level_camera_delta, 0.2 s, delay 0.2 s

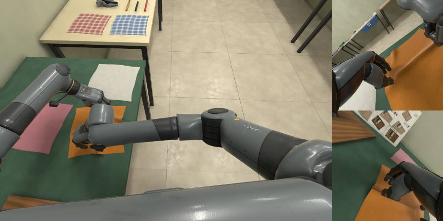R -307 625 223, -1 100 0, -100 -1 -3, 25, tips 17 28 124, 26 72 126, 6 69 126, -13 40 63. L -311 626 398, 1 100 1, -100 1 -5, 23, tips 17 -31 125, 26 -70 126, 6 -71 126, -13 -41 63. Base. Head -6 58. Camera 660, 0 85 53, 100 0 0

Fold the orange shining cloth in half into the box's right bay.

R511494502500487502526t500484499i500509498m500511498r500500503 L486495499500488497528t500518499i501489498m500489498r500501504 E501500
